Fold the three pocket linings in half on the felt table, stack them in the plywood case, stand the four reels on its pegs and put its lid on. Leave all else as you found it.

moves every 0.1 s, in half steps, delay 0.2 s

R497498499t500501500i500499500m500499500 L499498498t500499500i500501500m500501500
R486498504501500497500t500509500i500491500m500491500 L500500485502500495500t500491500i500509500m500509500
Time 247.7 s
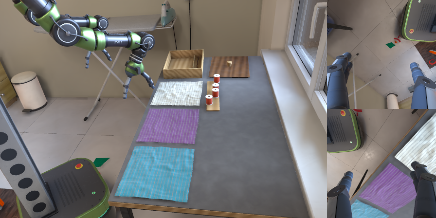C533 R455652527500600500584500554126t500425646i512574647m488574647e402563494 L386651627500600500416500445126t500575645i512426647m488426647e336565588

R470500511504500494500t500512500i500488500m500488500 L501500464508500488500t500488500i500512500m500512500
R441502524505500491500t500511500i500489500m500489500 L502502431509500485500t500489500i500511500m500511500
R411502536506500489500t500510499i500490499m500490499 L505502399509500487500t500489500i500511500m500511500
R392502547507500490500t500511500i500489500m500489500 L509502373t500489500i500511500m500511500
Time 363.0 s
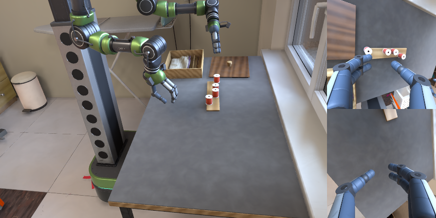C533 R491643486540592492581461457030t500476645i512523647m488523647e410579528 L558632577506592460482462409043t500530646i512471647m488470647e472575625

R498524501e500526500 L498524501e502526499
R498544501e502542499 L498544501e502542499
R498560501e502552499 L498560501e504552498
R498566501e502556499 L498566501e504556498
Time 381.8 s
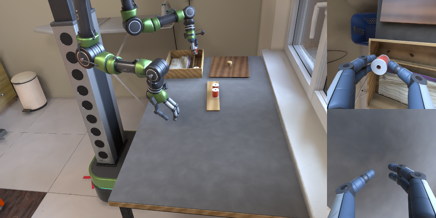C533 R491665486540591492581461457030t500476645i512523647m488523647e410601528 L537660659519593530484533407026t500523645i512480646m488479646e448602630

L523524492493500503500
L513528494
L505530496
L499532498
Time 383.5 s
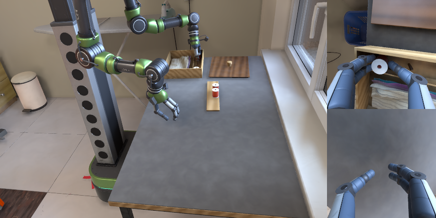C533 R491665486540592492581461457030t500476645i512523647m488523647e410601528 L541670657517595526484529406030t500524645i512477647m488477647e453602632

L498476495i500494500m500494500
L499454492t500503501i500495500m500496500
L497430484500502500500i500498500m500499500
L499418468498504501500
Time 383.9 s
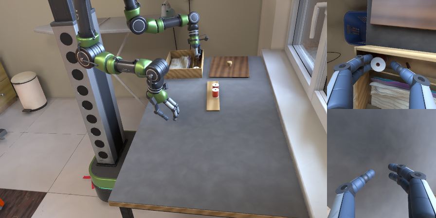C533 R491665486540592492581461457030t500476645i512523647m488523647e410601528 L541667656517595526484529406041t500529645i512471647m488471647e453602631

L502432427495514504500t500501500
L507456385492522506500
L511480353490530507500
L512492337487534506500
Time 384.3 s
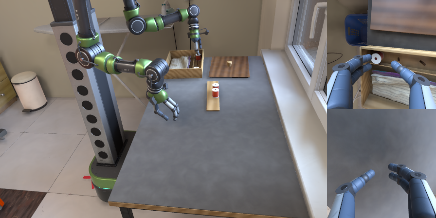C533 R491665486540591492581461457030t500476645i512523647m488523647e410601528 L542657647517596523478527406043t500530646i512470647m488471647e452602630

L513496330487536506500
L512498326485536507500
L512498326485536507500
L512498326485536507500
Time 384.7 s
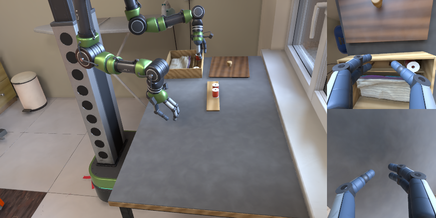C533 R491665486540592492581461457030t500476645i512523647m488523647e410601528 L545656620517598514460520411043t500530645i512470647m488471647e456601628

L512500326485536507500
L513500323485536507500
L513500325484536507500
L513498325484536509500
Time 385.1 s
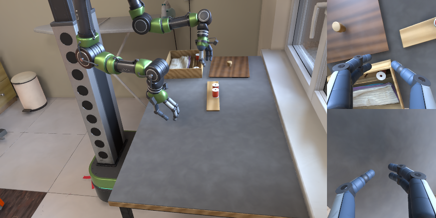C533 R491665486540592492581461457030t500476645i512523647m488523647e410601528 L548656593515599504443512419043t500530645i512470647m488471647e465600624

L512498328484536509500
L513500334485534507500
L508512362489528505500
L506522401491520504500
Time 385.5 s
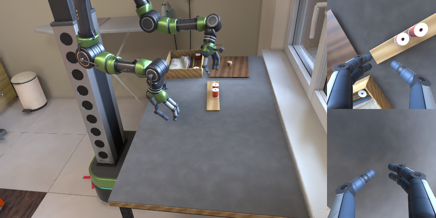C533 R491665486540592492581461457030t500476645i512523647m488523647e410601528 L551656565511599494428504431043t500530645i512470647m488471647e478595614

R498498501 L502528442495512502500
L501526473
L499518492
hold
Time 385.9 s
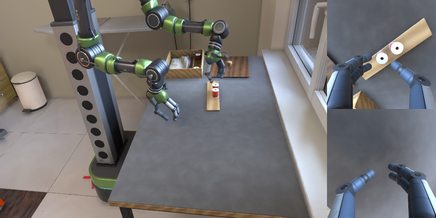C533 R491665486540592492581461457030t500476645i512523647m488523647e410601528 L552660552508599490422500438043t500530645i512470647m488471647e485590607

L498504501
hold
hold
hold
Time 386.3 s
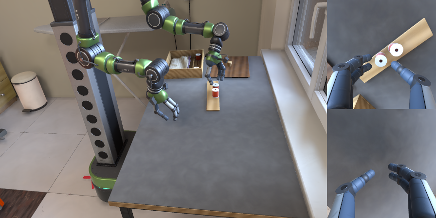C533 R491665486540591492581461457030t500476645i512523647m488523647e410601528 L552661552508599489422500438043t500530645i512470647m488471647e485590607

hold
hold
L499498503
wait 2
L498514505499500498500
L497528508
L497542508
L498544505
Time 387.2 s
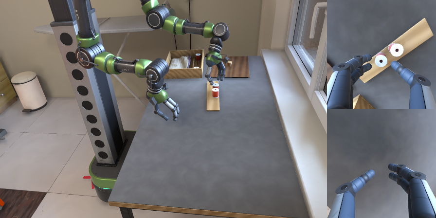C533 R491665486540592492581461457030t500476645i512523647m488523647e410601528 L552662552508599489422500438043t500530645i512470647m488471647e485590607

L499532503
hold
hold
hold
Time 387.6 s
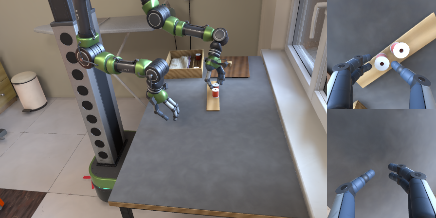C533 R491665486540592492581461457030t500476645i512523647m488523647e410601528 L552669553509599489422500438043t500530645i512470647m488471647e486589607

hold
Lt500492500i500509500m500508500
Lt500488500i500512500m500512500
Lt500488500i500512500m500512500
Lt500497499i500503499m500503499
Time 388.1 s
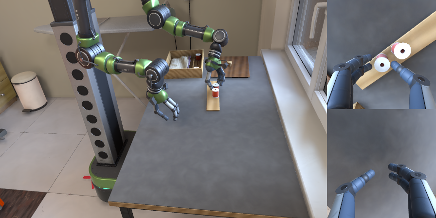C533 R491665486540592492581461457030t500476645i512523647m488523647e410601528 L552669553509599489422500438032t500525646i512476647m488476647e486589607

Lt500494497i500504498m500504498
Lt500490496i500507497m500507497
hold
Lt500490497i500508498m500508498
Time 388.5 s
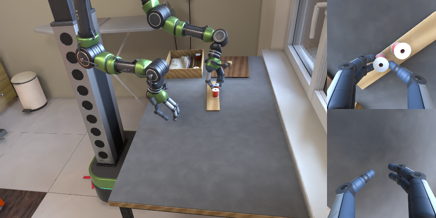C533 R491665486540592492581461457030t500476645i512523647m488523647e410601528 L552669553509599489422500438026t500522645i512478646m488479646e486589607

hold
hold
L498474501
L498448505
L496414520500496500500
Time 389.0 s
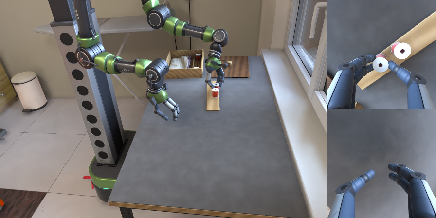C533 R491665486540592492581461457030t500476645i512523647m488523647e410601528 L552669553509599489422500438026t500521645i512479646m488479646e486590607

L490396542500490500500
L482414587498480501500
L474448632498470501500
L468478663498462501500
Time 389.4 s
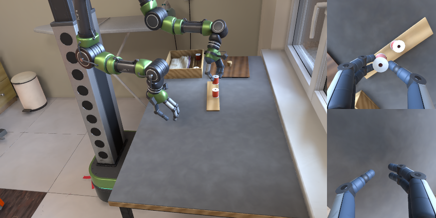C533 R491665486540592492581461457030t500476645i512523647m488523647e410601528 L551655558510599489424500434026t500521645i512479646m488479646e480593612

L467492679501458502500
L464498683501458502500
L464500683501458502500
L464502683501458502500
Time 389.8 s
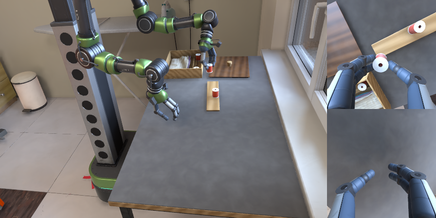C533 R491665486540591492581461457030t500476645i512523647m488523647e410601528 L546652585511599491440499420026t500521645i512479646m488479646e466599623

L466500682501456502500
L466500682501456502500
L465500680500456500500
L466502673500458500500
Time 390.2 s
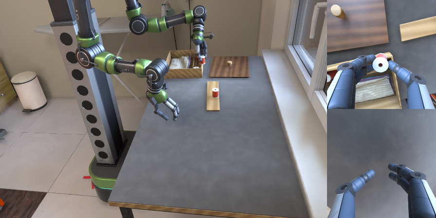C533 R491665486540591492581461457030t500476645i512523647m488523647e410601528 L541652609512599492457498410026t500521645i512479646m488479646e456601628

L468506659501462502500
L476518618501472502500
L486528576
L493532538503492501500
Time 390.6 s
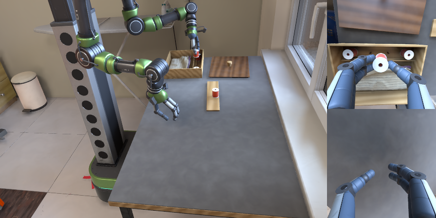C533 R491665486540591492581461457030t500476645i512523647m488523647e410601528 L534653638513599494480497402026t500521645i512479646m488479646e449602630

L497528517
L496520506
L496512502
hold
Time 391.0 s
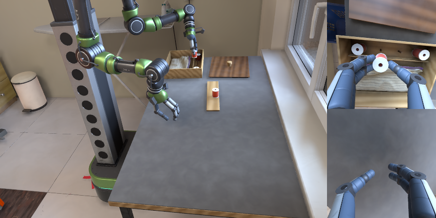C533 R491665486540592492581461457030t500476645i512523647m488523647e410601528 L534658643513599495483498401026t500521645i512479646m488479646e449602631

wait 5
L499498498
hold
hold
hold
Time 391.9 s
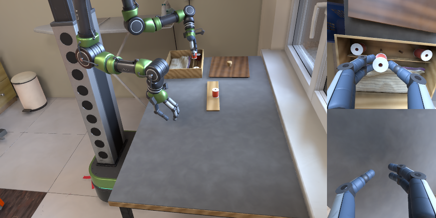C533 R491665486540592492581461457030t500476645i512523647m488523647e410601528 L534658643513599496483498401026t500521645i512479646m488479646e449602630

L505504498502500499500
L515508493504500498500
L523516492508500499500
L526520490508500499500
L521528493
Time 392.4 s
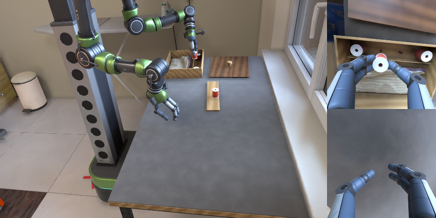C533 R491665486540591492581461457030t500476645i512523647m488523647e410601528 L535659642513599497483499401026t500521645i512479646m488479646e450602631

L511532495
L504534498
L500534500
L498532501
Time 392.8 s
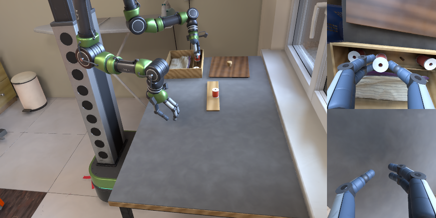C533 R491665486540592492581461457030t500476645i512523647m488523647e410601528 L538663641513599500483502401026t500521645i512479646m488479646e452602631

L497528499
L497518499
hold
hold
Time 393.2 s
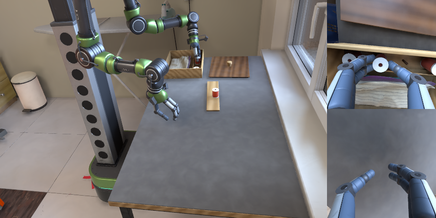C533 R491665486540591492581461457030t500476645i512523647m488523647e410601528 L538669641513599500483502401025t500521645i512479646m488479646e453602631

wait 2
Lt500496499i500505499m500505499
Lt500501500i500501500m500501500
Lt500502500i500499500m500499500
Lt500503500i500497500m500497500
Lt500503500i500496500m500496500
